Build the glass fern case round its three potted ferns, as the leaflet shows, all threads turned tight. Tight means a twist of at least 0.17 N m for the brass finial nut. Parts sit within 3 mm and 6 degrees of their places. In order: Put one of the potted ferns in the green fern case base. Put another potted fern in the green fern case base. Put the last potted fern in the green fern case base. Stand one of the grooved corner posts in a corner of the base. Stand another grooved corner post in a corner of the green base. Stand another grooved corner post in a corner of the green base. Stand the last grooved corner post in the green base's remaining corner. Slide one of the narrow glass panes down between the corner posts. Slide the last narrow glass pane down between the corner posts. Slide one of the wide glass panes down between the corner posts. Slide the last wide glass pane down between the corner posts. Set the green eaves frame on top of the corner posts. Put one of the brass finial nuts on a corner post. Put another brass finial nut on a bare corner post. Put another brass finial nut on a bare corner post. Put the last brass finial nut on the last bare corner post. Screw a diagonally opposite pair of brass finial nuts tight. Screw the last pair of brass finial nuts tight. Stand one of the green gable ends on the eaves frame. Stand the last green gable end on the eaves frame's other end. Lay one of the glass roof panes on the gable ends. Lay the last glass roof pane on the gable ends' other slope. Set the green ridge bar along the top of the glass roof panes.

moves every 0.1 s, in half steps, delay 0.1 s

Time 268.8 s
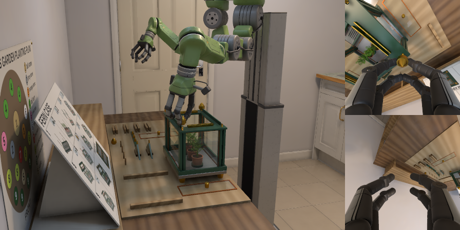C516 R450558752462577448581500441032t518476646i518525647m482524647r482476647e533550755 L503582521482598512448501415017t519516645i518483646m482496641r482506642e551529582

Lt499487495i501521491m500507497r500491496
L502498503t500488496i501520492r500492497
Lt500487495i501521491
Li501520492r500491496
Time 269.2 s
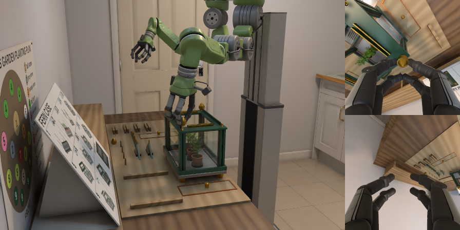C516 R450558752462577448581500441032t518476646i518525647m482524647r482476647e533550755 L504582521482598512448501415018t518517646i518483646m482495642r482507643e551529582

Li501519492
hold
Li501519493m500507497r500492496
Li501518493
hold
L502496506
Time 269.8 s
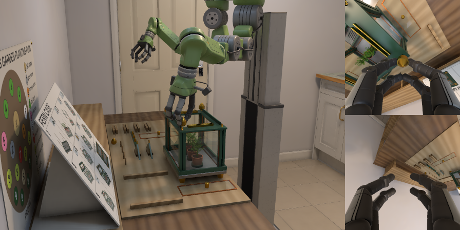C516 R450558752462577448581500441032t518476646i518525647m482524647r482476647e533550755 L504582521482598511448501415018t518517646i518483646m482495642r482507643e551529582

hold
L501496504
hold
hold
